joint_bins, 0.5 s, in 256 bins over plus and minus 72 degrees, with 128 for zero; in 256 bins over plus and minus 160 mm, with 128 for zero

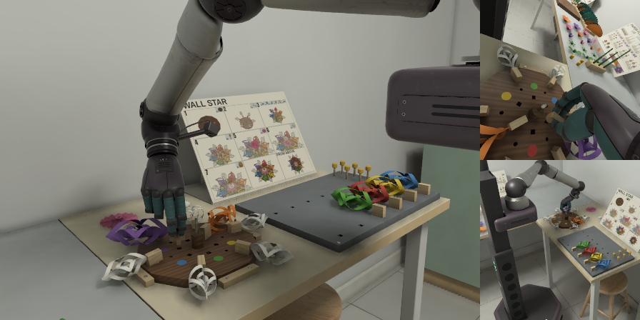R joints -41 88 -48 57 -104 -92 19, 509 240 45, 0 0 -100, -87 49 0, 7, tips 15 36 124, 24 59 125, 6 57 125, -10 42 56, -22 42 51. Torso joints 837. Base. Camera -92 581 339, 74 -62 -24, -65 -76 -3

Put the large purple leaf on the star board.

128 129 128 127 128 128 128 0 128 128 128 128 128 128 128 128 128 128 128 128 128 128 128 128 128 128 128
